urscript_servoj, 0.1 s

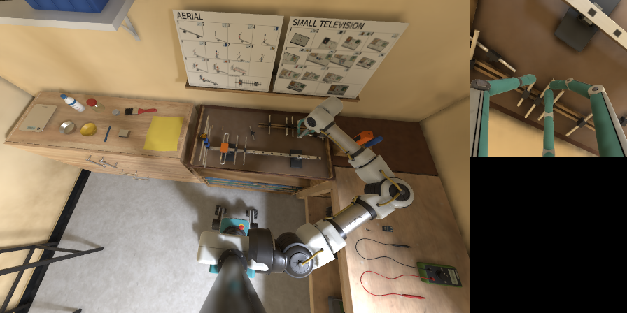R joints 115 58 -102 101 94 -83 -49, 666 -339 105, 15 3 -99, -4 100 2, 19, tips 0 -31 199, 7 4 199, -7 4 199. Torso joints 236. Base. Camera 163 -3 932, 36 4 -93, 10 -99 -1
servoj([2.0082, 1.0060, -1.7781, 1.7647, 1.6368, -1.4470, -0.8584])
rq_move(227)
set_thumb([0.000, -0.031, 0.199])
set_index([0.007, 0.004, 0.199])
set_middle([-0.007, 0.004, 0.199])
set_torso([0.236])
set_base([0.000, 0.000, 0.0000])

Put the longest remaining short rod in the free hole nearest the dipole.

servoj([1.9669, 0.9996, -1.7829, 1.5517, 1.6260, -1.4303, -1.0604])
